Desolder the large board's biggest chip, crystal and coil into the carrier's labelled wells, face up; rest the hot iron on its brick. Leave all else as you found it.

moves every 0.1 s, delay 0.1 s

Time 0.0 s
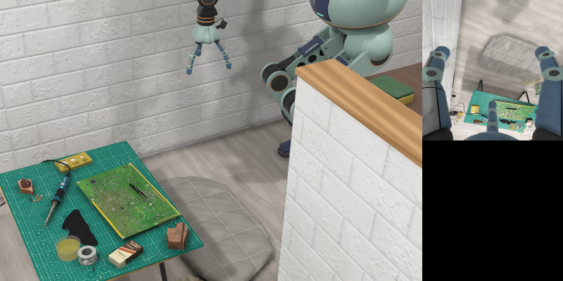C534 R501761755501600500529500404142t500418647i571541647m429541647e523614760

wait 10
B505500501
B517501504
B529502507
B532502507
B523502505
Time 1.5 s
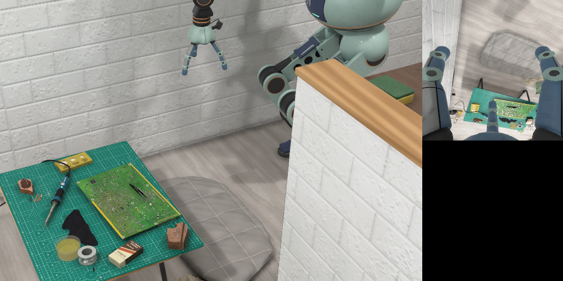C534 R495761752500600500530500405142t500418647i571541647m429541647e517614756

hold
B500500501
B500500500
B502500500
B504500501
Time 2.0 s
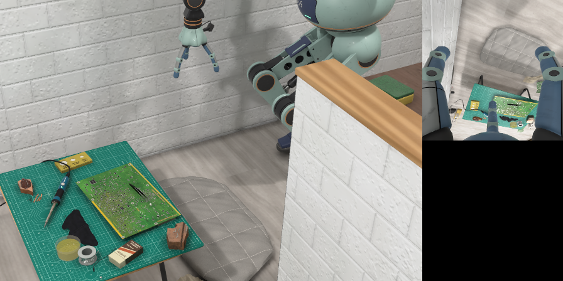C534 R490761749500600500531500405142t500418647i571541647m429541647e512614753

B505500502
B506500502
B507500501
B508501501
B508501502
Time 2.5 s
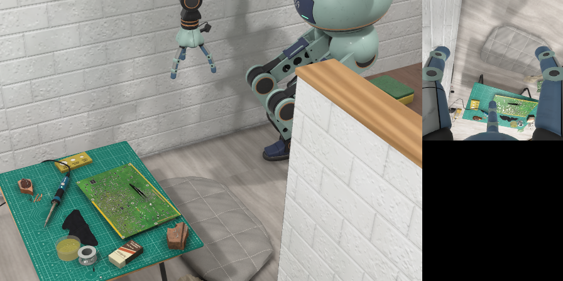C534 R487761747501600500531500405142t500418647i571541647m429541647e509614752

B509501502
B509500502
B510500502
B510501503
B510501503
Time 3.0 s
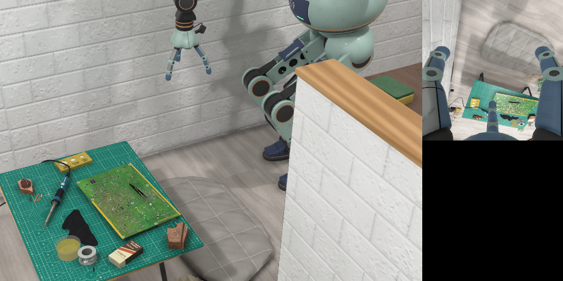C534 R483761745501600500532500405142t500418647i571541647m429541647e505614750

B511501503
B511500502
B511500502
B510501502
B510501503
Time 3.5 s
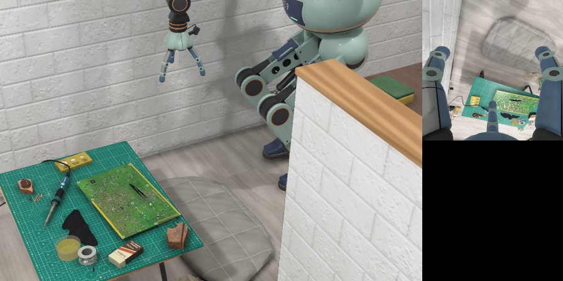C534 R478761741501600500533500406142t500418647i571541647m429541647e499614747

B510501503
B510501502
B509500502
B508500502
B507500502
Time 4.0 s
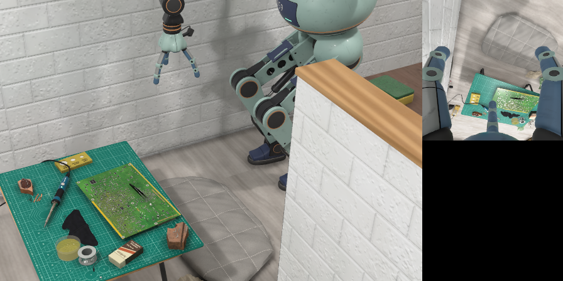C534 R473761738501600500534500406142t500418647i571541647m429541647e495614744

B507501501
B506501501
B505500501
B504500501
B503500501
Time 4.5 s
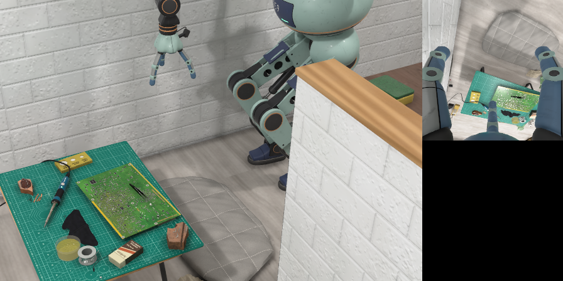C534 R470761736501600500534500406142t500418647i571541647m429541647e492614742

hold
B501500500
hold
hold
B501500501
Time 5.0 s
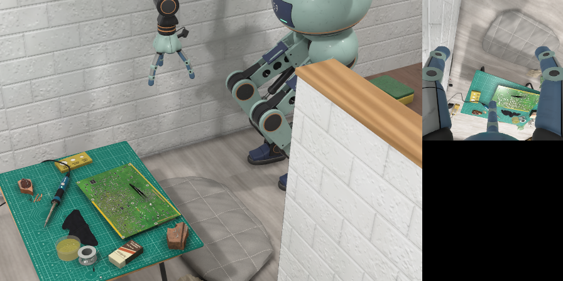C534 R469761736501600500534500406142t500418647i571541647m429541647e491614741

hold
B502500500
hold
B502500500
B503500501
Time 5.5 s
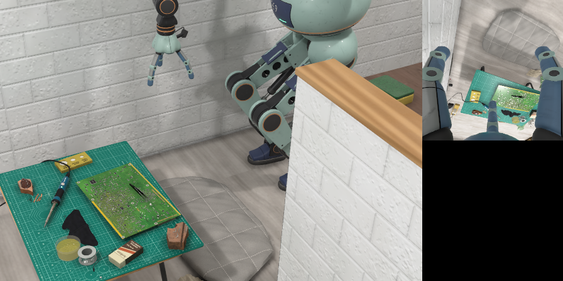C534 R468761735501600500535500406142t500418647i571541647m429541647e490614741

B503501501
B503501501
B503500501
B504500501
B504500501
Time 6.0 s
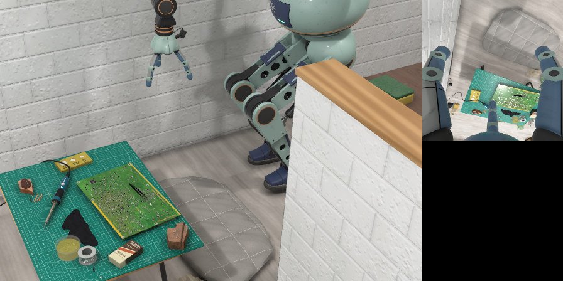C534 R467761734501600500535500406142t500418647i571541647m429541647e489614740

B504500501
B504500501
B505500501
B505501501
B505501501
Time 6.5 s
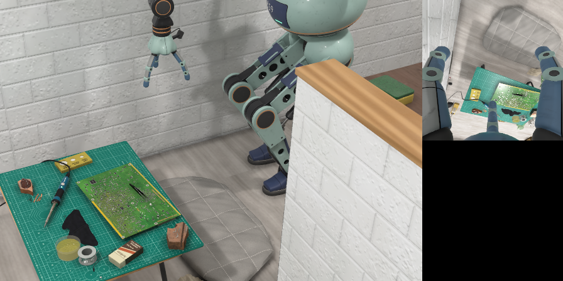C534 R465761733501600500535500406142t500418647i571541647m429541647e487614739

B505500501
B505500501
B505500501
B506500502
B506500502
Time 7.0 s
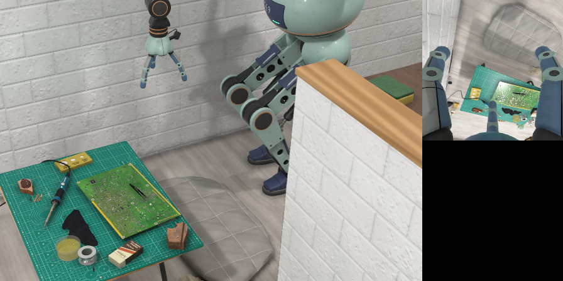C534 R462761731501600500536500407142t500418647i571541647m429541647e484614738

B506501501
B505501501
B505500501
B505500501
B505500501
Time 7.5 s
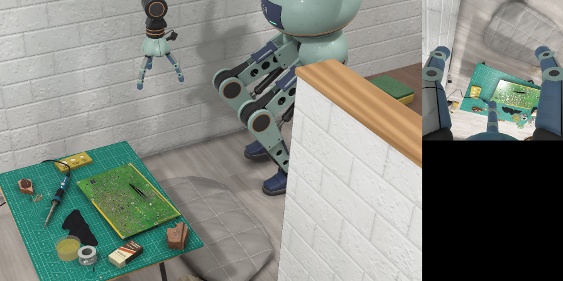C534 R460761730501600500536500407142t500418647i571541647m429541647e482614736

B505501502
B505501501
B505500501
B505500501
B504500501
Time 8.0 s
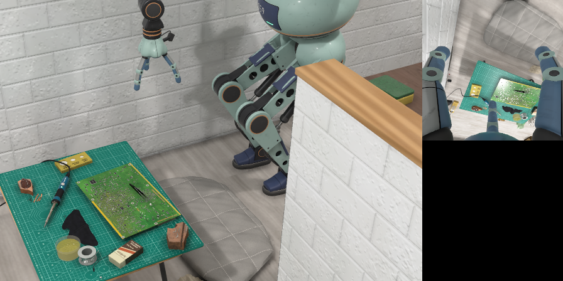C534 R458761728501600500537500407142t500418647i571541647m429541647e479614734

B504500501
B504500501
B504500501
B504501501
B503501501
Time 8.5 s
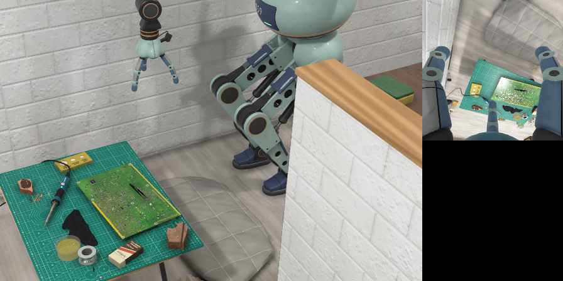C534 R456761727501600500537500407142t500418647i571541647m429541647e477614733

B503500501
hold
B502500500
B502500500
hold
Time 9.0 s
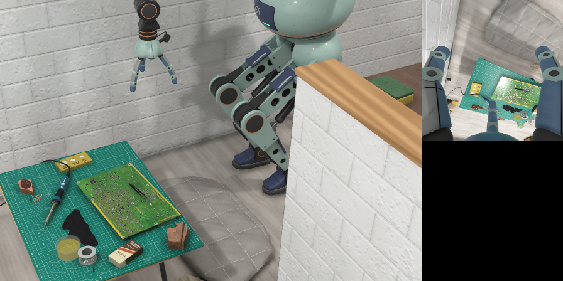C534 R455761726501600500537500407142t500418647i571541647m429541647e476614732

B501500500
hold
hold
B505501502
B516501504
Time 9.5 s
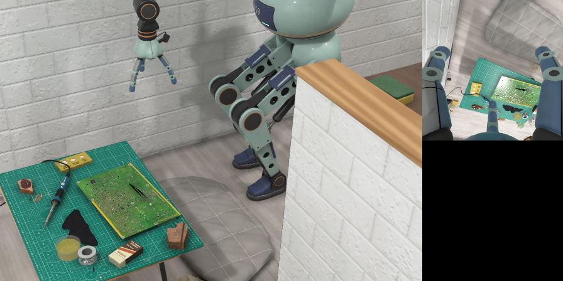C534 R454761726501600500537500407142t500418647i571541647m429541647e476614732

B525501506
B523501505
B512501503
hold
B499500500
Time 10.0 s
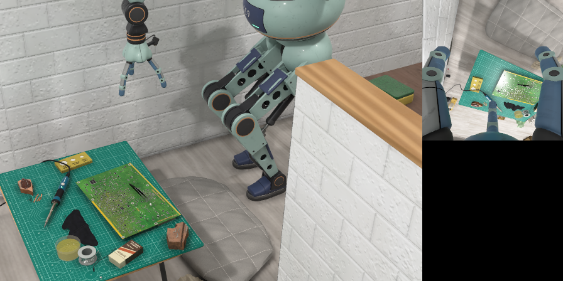C534 R446762720501600500539500408142t500418647i571541647m429541647e468614727

B501500500
hold
B503500501
B504500501
B504500501
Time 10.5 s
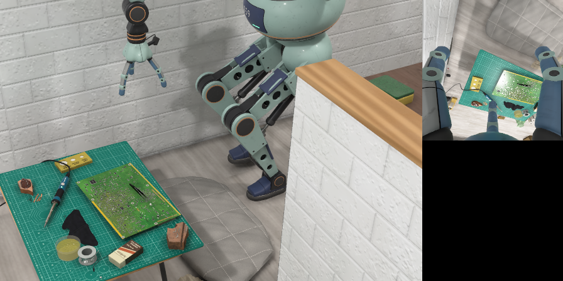C534 R446761720500600500539500408142t500418647i571541647m429541647e468614727

B505501501
B506501501
B506500501
B506500501
B507500502
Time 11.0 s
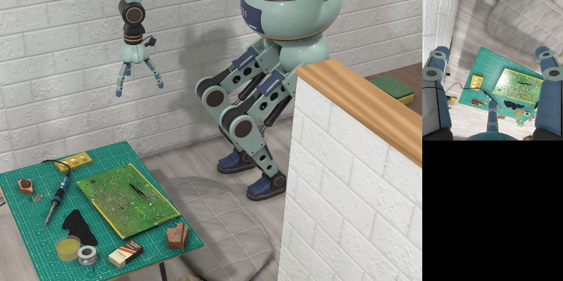C534 R443761718501600500539500408142t500418647i571541647m429541647e465614725

B507501502
B508501502
B508500502
B509500502
B509501502
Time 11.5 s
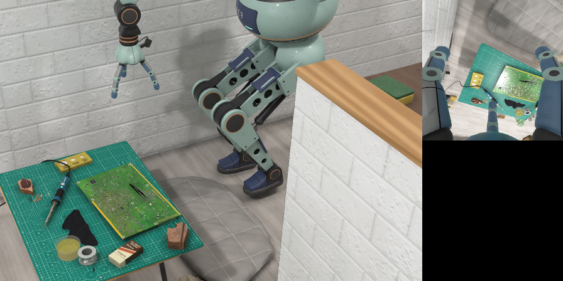C534 R440761715501600500540500408142t500418647i571541647m429541647e462614723

B509501502
B510501502
B510500502
B510500502
B510501503
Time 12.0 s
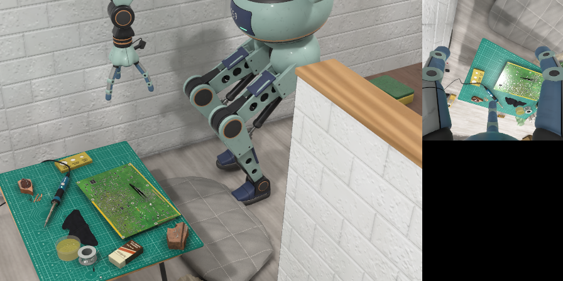C534 R435761712501600500540500409142t500418647i571541647m429541647e457614720

B511501503
B511501503
B511501502
B511501502
B511500502
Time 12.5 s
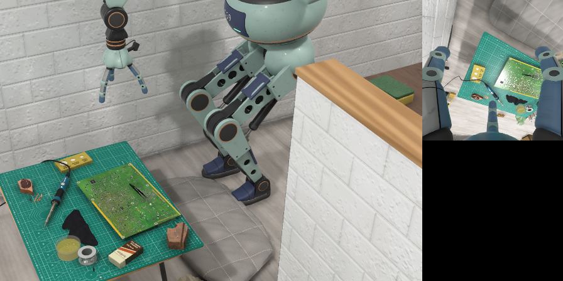C534 R431761708501600500541500409142t500418647i571541647m429541647e453614716

B511500503
B511501503
B510501503
B510501502
B511500502
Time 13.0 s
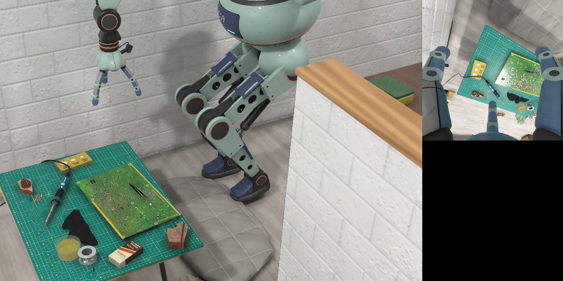C534 R426761705501600500542500409142t500418647i571541647m429541647e448614712

B511500502
B510501503
B510501503
B509501502
B509500502
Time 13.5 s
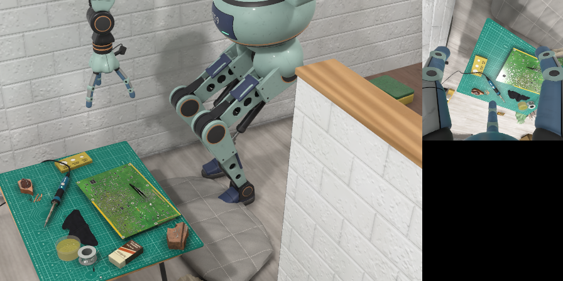C534 R421761701500600500543500410142t500418647i571541647m429541647e443614709

B509500502
B509501502
B508501502
B508500502
B508500502
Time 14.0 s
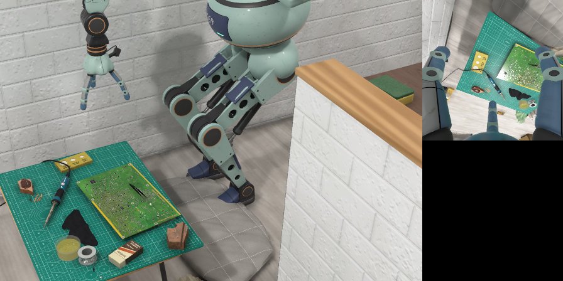C534 R418761698501600500544500410142t500418647i571541647m429541647e439614706

B507501501
B506501501
B506500501
B505500501
B505500501
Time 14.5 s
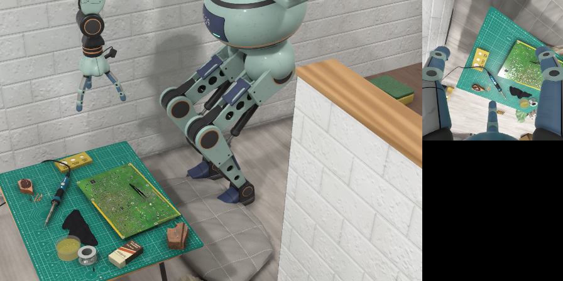C534 R415761696501600500544500410142t500418647i571541647m429541647e436614704

B504500501
B503500501
B503500501
hold
B502501500
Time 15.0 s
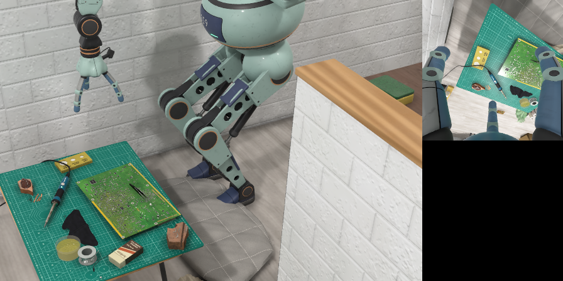C534 R413761695501600500545500411142t500418647i571541647m429541647e434614703

hold
hold
B502500501
B504500501
B507500502
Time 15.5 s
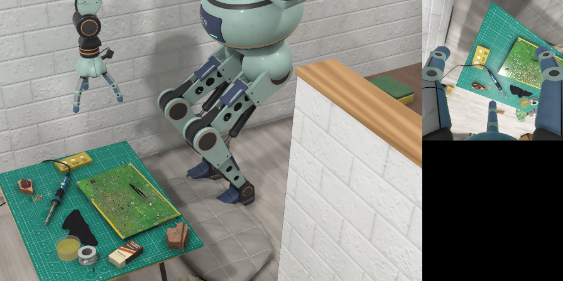C534 R413761694500600500545500411142t500418647i571541647m429541647e434614702

B508500502
B509500502
B509501502
B509501502
B507501501
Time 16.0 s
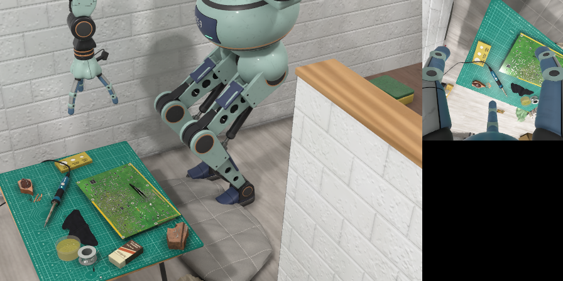C534 R409761691501600500545500411142t500418647i571541647m429541647e430614700

B505500501
hold
hold
hold
R498502495500496500500t500507500i494497500m506497500
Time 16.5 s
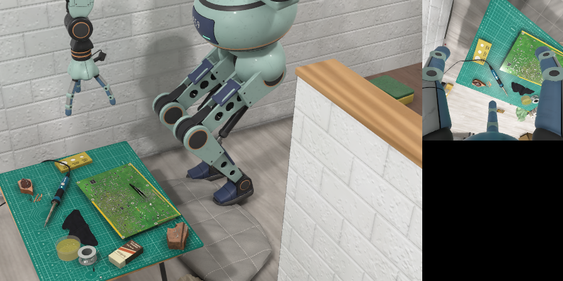C534 R408761690501600500546500411142t500418647i571541647m429541647e429614698

R494504488500491500500t500512500i490494500m510494500
R490506480500484500500t500511500i490494500m510494500
R487509473500478500500t500509499i491495499m509495499
R485511469500476500500t500506500i491495500m509495500
R483511467500473501500t500505500i490495500m510495500
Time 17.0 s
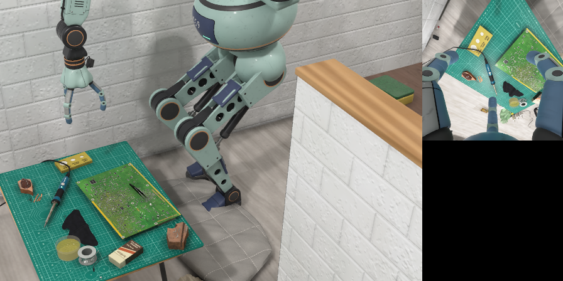C534 R403765680501600500568500427118t500433647i558533647m442533647e429619694

R483511465500472501500t500505500i490494500m510494500
R483511466500473500500t500507500i490494500m510494500
R484511467499474500500t500508500i490494500m510494500
R484510469499475501500t500508500i490494499m510494499
R488508475500480501500t500508500i490494495m510494495
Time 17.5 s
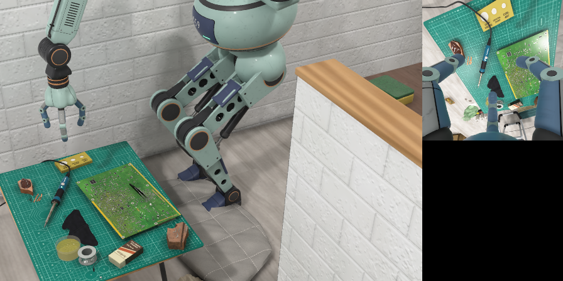C534 R393771662501600500595499469089t500443647i543525647m457525647e431633687

R491506482500486501500t500508500i490494491m510494491
R494504489499491500500t500509500i489494487m511494487
R496502494499495500500t500511495i492495490m508495490
R498501496500497501500t500512492i497498495m503498495
Rt500512488i498499498m502499498
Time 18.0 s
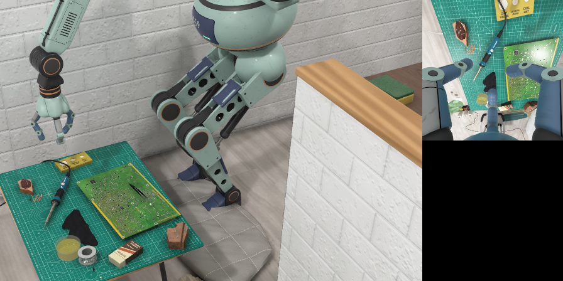C534 R389773655500600500599500490054t500458644i527516633m473516633e433641685

Rt500511493i497498499m503498499
R499500500t500509499i490495495m510495495
Rt500499501i500500501m500500501
Rt500499496i503502501m497502501
Rt500500496i503502502m497502502
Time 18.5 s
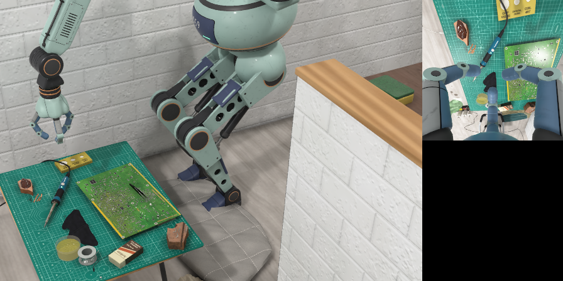C534 R389774654500600500600500490039t500469637i522513631m478513631e433642684

R501504500i502501501m498501501e499504500
R501511500t500501499e499510500
R501518500e498517500
R500522500e497522499
R500528500500500499500e497527500
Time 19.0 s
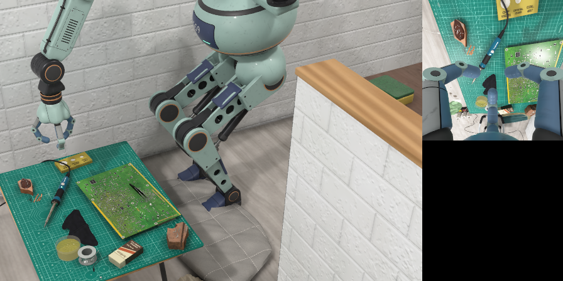C534 R390780654500600500600500490043t500470632i525515633m475515633e433646684

R499527500e497525499
R499524500e496521499
R500523500e496519498
R500524500e496519498
R499521499e496517497
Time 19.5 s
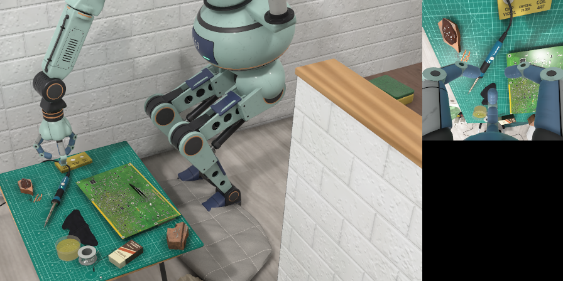C534 R389794654501600500600499490043t500470632i525515633m475515633e431659683

R500520499e495516497
R500521500e495516497
R500520500e495516498
R500517500e496514498
R500513500500500501500e497509498
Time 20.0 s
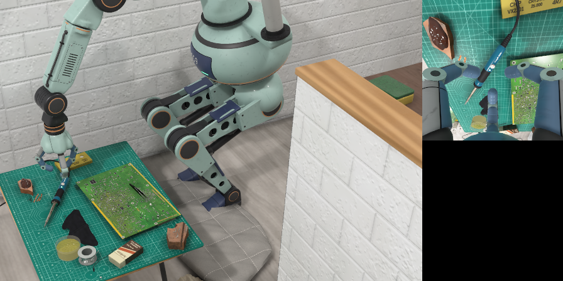C534 R389805654500600500600500490043t500470632i525515633m475515633e428669682

R500507500
hold
hold
hold
hold
R503510501500500499500
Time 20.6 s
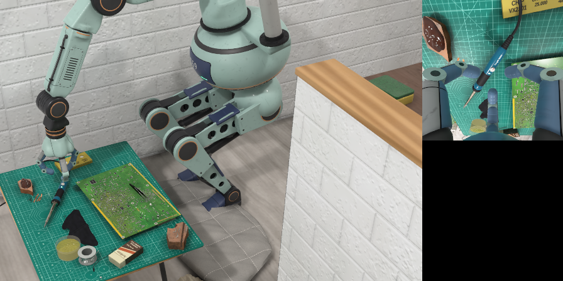C534 R389807654500600500600500490043t500470632i525515633m475515633e428671681

R506519501
R505523501
R502522501
R502519501
R501512500
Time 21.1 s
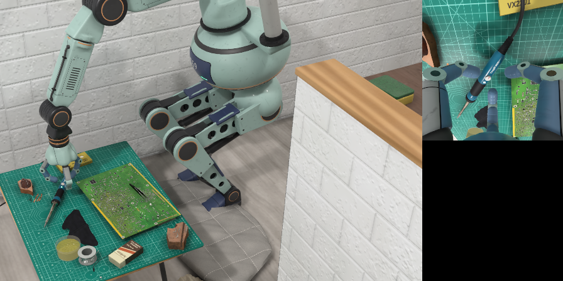C534 R391817655501600500600499490043t500470632i525515633m475515633e428680681

R500507499
R500504500
hold
hold
Rt500507500i495497500m505497500
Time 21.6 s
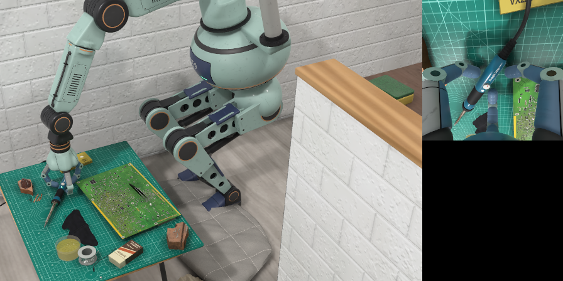C534 R391820655501600500600499490043t500470632i525515633m475515633e429684681

Rt500513500i489494500m511494500
Rt500512500
Rt500501500i489494499m511494499
Rt500499498i497497497m503497497
Rt500505495i492494492m508493492
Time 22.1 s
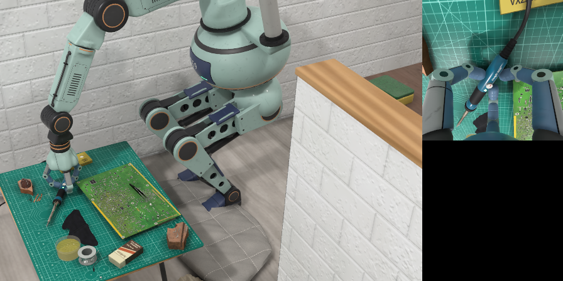C534 R391820655500600500600500490023t500477634i515510633m485511634e428683681

Rt500512492i488492488m513491487
Rt500513492i487492488
Rt500515492i487490490m513490490
Ri491490493
Rm508490493
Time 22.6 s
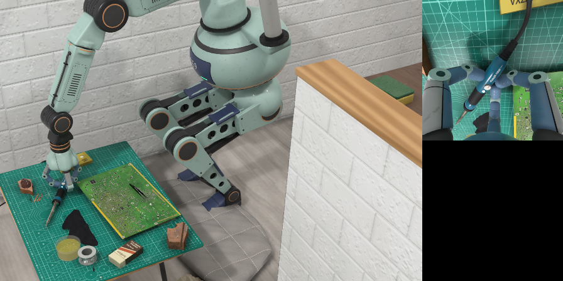C534 R391820655500600500600500490014t500478631i506510627m493510628e428683681

hold
hold
R500495500498501500500
R500489501497501500500
R501482503498500500500
